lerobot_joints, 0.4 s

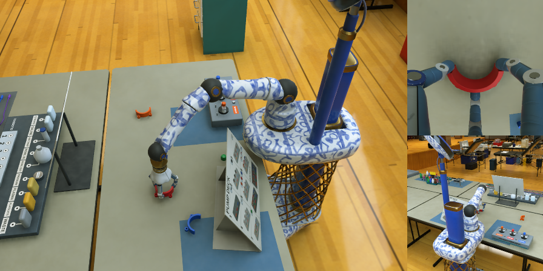R joints -6 70 32 62 -35 57 -98, 620 222 825, 0 1 -100, -73 69 1, 65, tips 0 -46 147, 42 20 147, -25 15 149. Torso joints 579. Base. Camera 533 1178 2166, -7 -68 -73, -99 12 -1
{"j1.pos": -5.9, "j2.pos": 69.9, "j3.pos": 31.8, "j4.pos": 61.6, "j5.pos": -35.4, "j6.pos": 57.0, "j7.pos": -97.6, "grip.pos": 45, "thumb_x.pos": 0.0, "thumb_y.pos": -45.6, "thumb_z.pos": 147.0, "index_x.pos": 41.7, "index_y.pos": 20.3, "index_z.pos": 146.5, "middle_x.pos": -25.0, "middle_y.pos": 14.7, "middle_z.pos": 149.1, "t1.pos": 579.0, "forward.pos": 0.0, "left.pos": 0.0, "turn_left.pos": 0.0}

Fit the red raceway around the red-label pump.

{"j1.pos": -1.6, "j2.pos": 62.4, "j3.pos": 31.7, "j4.pos": 72.1, "j5.pos": -34.1, "j6.pos": 54.5, "j7.pos": -93.8, "grip.pos": 35, "thumb_x.pos": 0.0, "thumb_y.pos": -44.2, "thumb_z.pos": 146.8, "index_x.pos": 37.5, "index_y.pos": 22.5, "index_z.pos": 146.5, "middle_x.pos": -12.8, "middle_y.pos": 7.4, "middle_z.pos": 145.3, "t1.pos": 579.1, "forward.pos": 0.0, "left.pos": 0.2, "turn_left.pos": 0.0}
